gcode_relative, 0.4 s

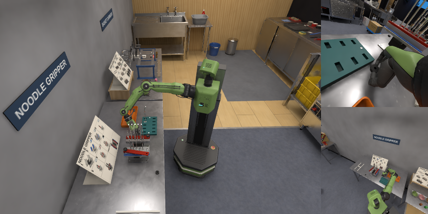R 397 -508 791, -8 18 -98, 64 76 8, 13, tips 18 27 106, 17 65 108, 6 44 67, -10 41 59. Base. Camera 1309 45 1973, -71 -26 -65, -33 94 -2

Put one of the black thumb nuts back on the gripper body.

G91 G1 X0.0 Y-0.1 Z13.4 A0.1 B-0.1 C4.6 S9.5
M100 (middle) 0.0 0.0 1.4
M100 (ring) 0.0 -0.3 1.0
